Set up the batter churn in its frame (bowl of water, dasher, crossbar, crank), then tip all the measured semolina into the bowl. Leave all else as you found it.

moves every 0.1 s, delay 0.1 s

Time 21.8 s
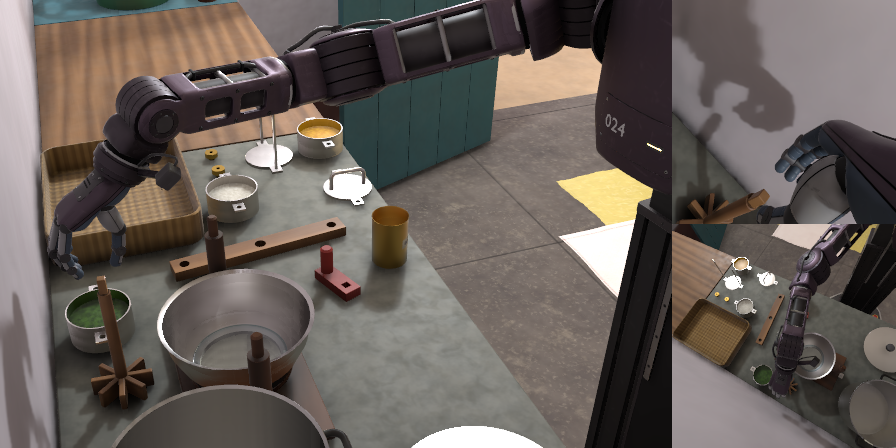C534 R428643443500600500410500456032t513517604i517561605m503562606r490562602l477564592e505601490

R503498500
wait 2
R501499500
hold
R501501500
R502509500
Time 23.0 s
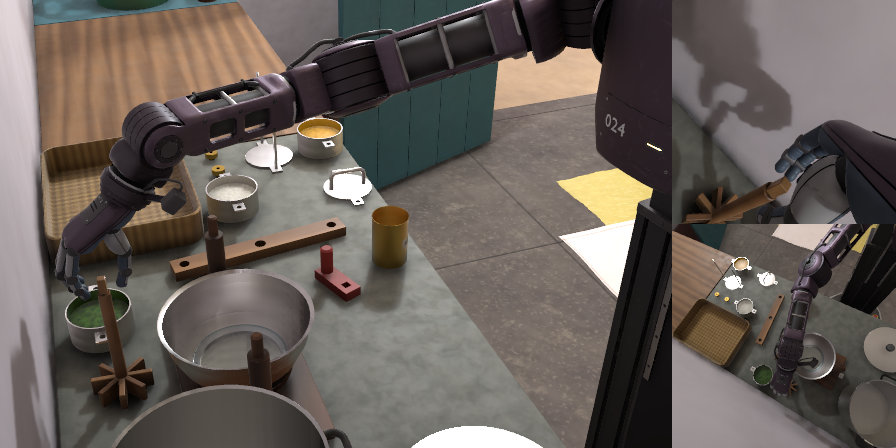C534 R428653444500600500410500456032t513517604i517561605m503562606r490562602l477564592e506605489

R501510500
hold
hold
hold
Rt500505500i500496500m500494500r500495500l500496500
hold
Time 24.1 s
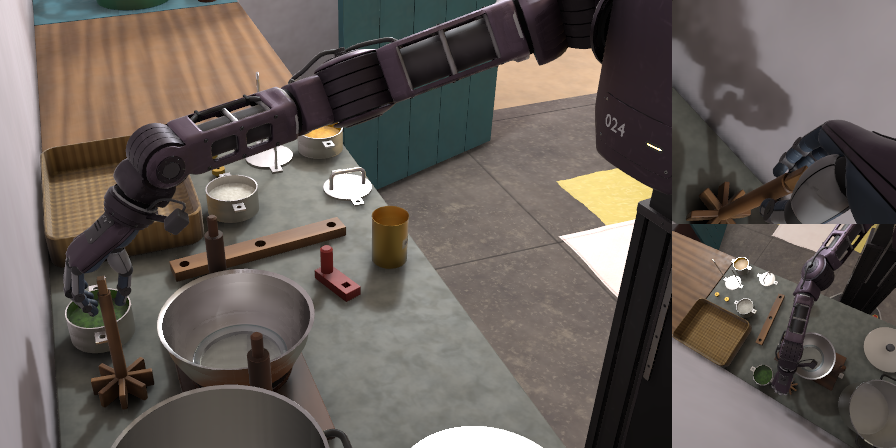C534 R428658444500600500410500456018t513523604i517555605m503553605r490555602l477557592e507607487

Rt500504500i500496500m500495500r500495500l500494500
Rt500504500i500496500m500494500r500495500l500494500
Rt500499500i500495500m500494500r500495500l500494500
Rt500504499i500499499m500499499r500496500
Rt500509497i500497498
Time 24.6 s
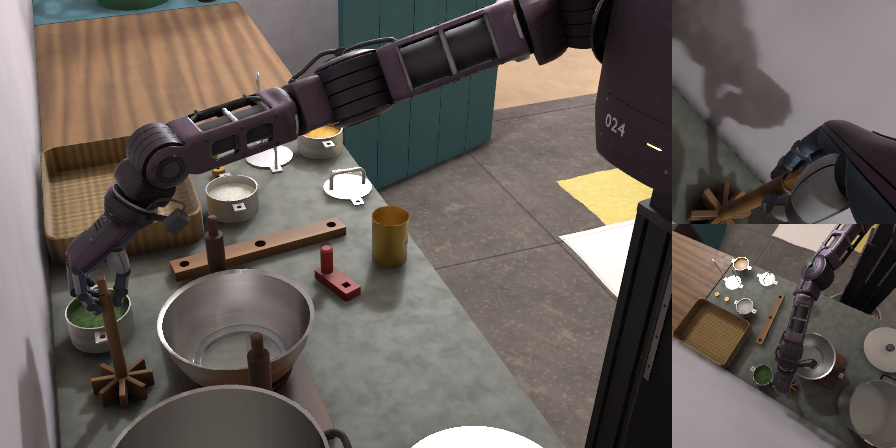C534 R428658444500600500410500456010t513526605i517551606m503546606r490547602l476548592e507607487

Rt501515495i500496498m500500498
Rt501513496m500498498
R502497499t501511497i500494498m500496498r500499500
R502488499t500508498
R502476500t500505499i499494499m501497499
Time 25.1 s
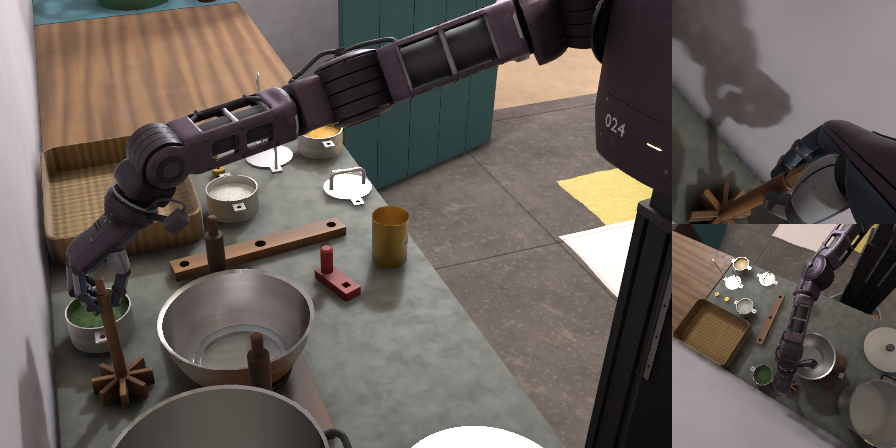C534 R428658444500600500410500456008t513529604i518552605m503548605r490545602l477546592e507607487

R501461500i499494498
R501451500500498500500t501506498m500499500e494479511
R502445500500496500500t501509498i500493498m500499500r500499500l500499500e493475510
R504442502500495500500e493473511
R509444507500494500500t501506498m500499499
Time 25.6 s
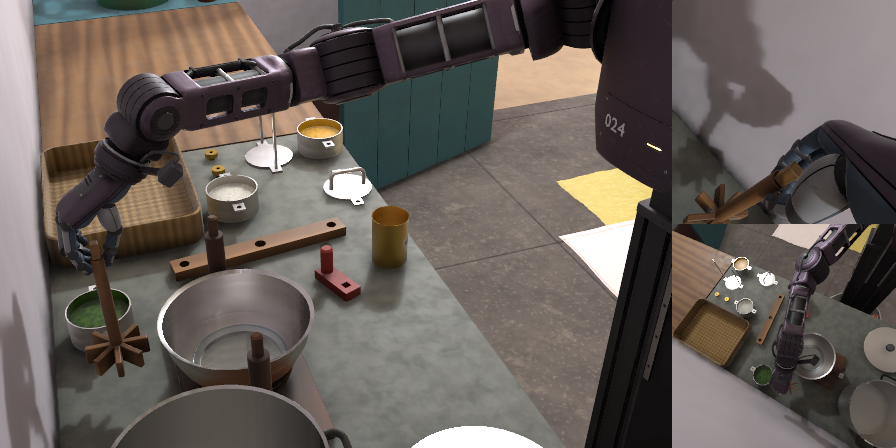C534 R428640444500600500411500454003t513531603i518549604m503545604r490544602l477546592e505599492

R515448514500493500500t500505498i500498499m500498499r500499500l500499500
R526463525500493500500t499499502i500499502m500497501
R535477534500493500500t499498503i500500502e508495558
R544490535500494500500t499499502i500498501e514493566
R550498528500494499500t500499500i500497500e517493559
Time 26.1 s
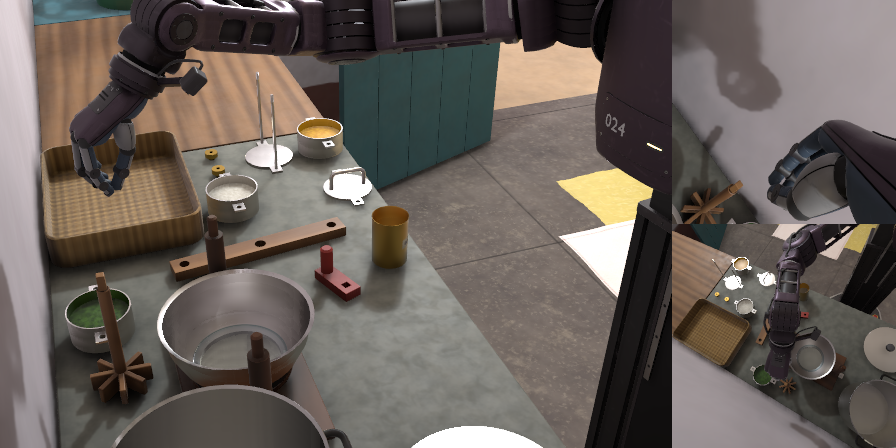C534 R437619452499600500417499445000t513535604i518546606m503543605r490542602l476544592e505593509

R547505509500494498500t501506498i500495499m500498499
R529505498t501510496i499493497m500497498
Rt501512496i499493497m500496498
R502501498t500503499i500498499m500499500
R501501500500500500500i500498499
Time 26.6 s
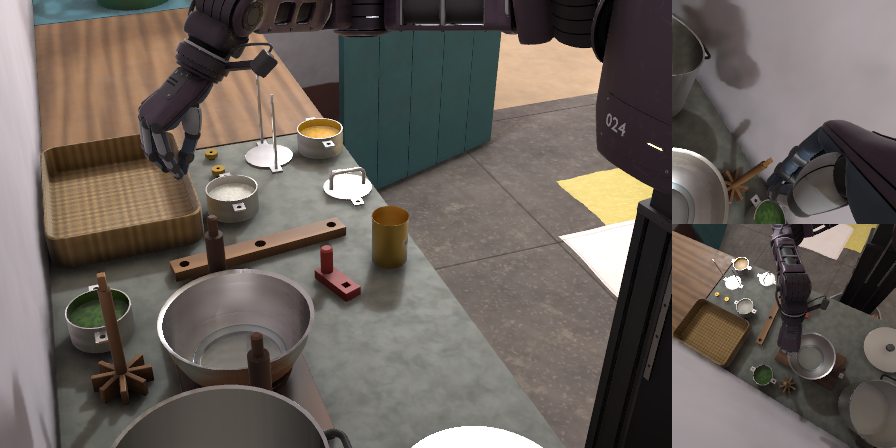C534 R454619458500600500421500439000t512537604i518543605m503541605r490542602l476544592e511592525

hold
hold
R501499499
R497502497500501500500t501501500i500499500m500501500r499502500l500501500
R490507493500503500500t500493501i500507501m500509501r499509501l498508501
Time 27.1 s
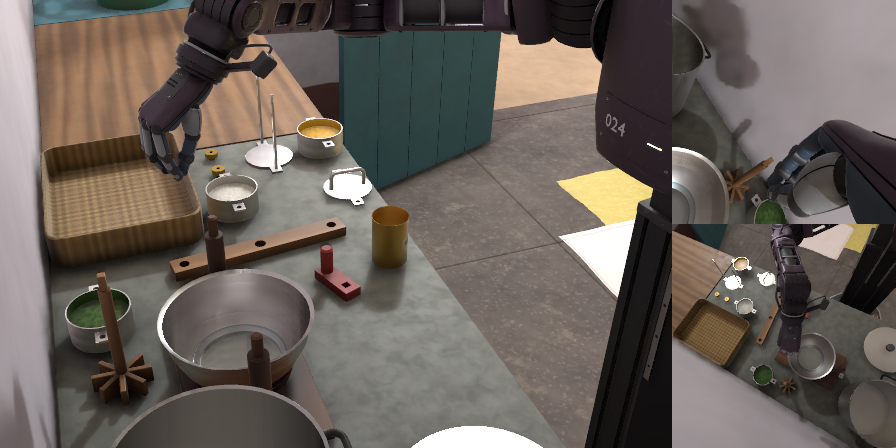C534 R454619458500600500421500439000t512536604i518544605m503541605r490542602l476544592e511592525

R480514488500505500500t500484501i500515501m500517501r500515501l500513500
R471520483500507500500t500482500i500516500m500519500r500517500l500514500
R464525479500509501500m500513499l501510499
R460527477500510501500m500506499l501508499
R462529479500509501500
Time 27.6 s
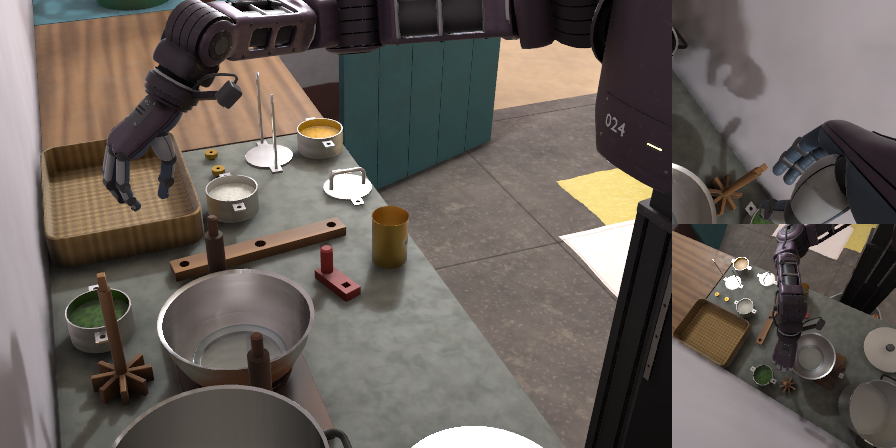C534 R442627453500600500415500447028t513520605i518560606m503560606r489560603l476559592e507595514

R467529482500508501500
R478527487501506501500
R490523493
R498516498
hold
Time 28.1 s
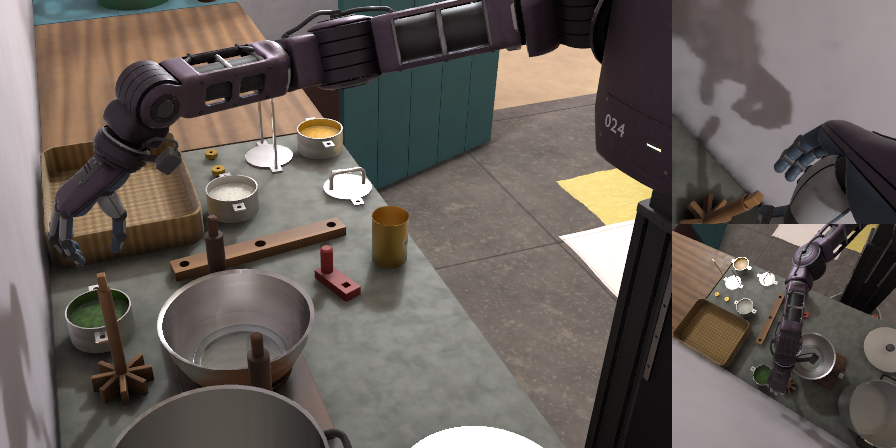C534 R428641445501600500410501457032t513517604i518561606m503562605r489562602l477563591e504598493

hold
hold
hold
hold
R501510499
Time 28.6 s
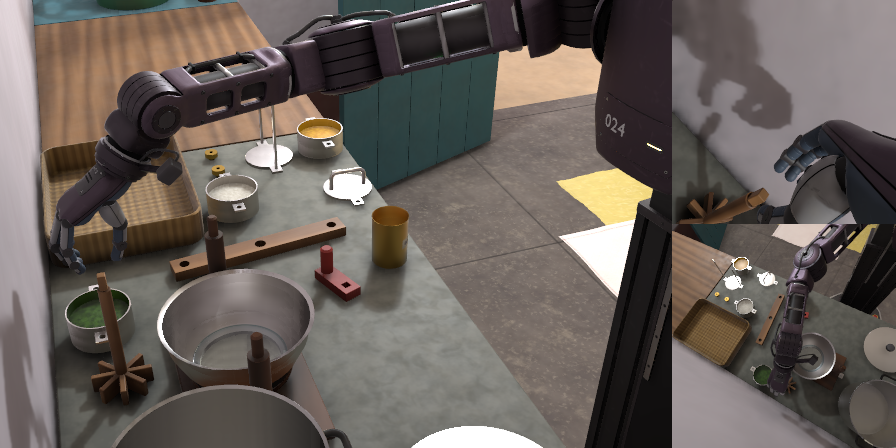C534 R428643445500600500410500457032t513517604i518561606m503562605r489562602l477563591e505599493

R501521500
R501530499499500500500
R501531500
R502527500
R502520500
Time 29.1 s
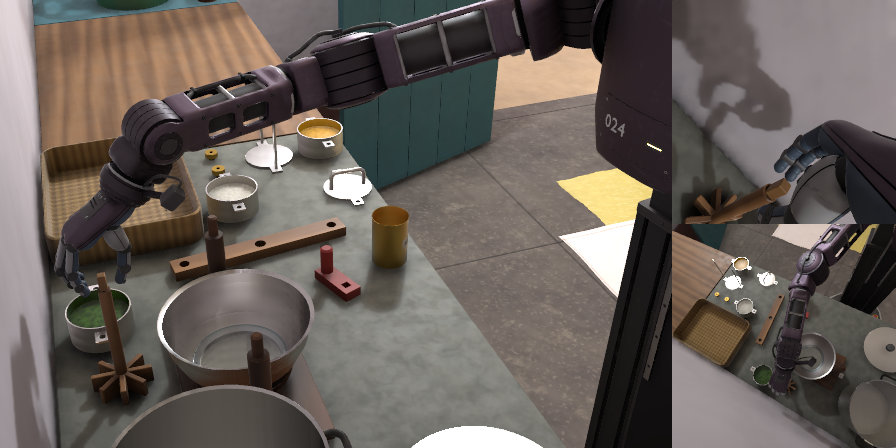C534 R428653445500600500410500457032t513517604i518561606m503562605r489562602l477563591e506603490

R502510500
hold
R501499499
hold
hold
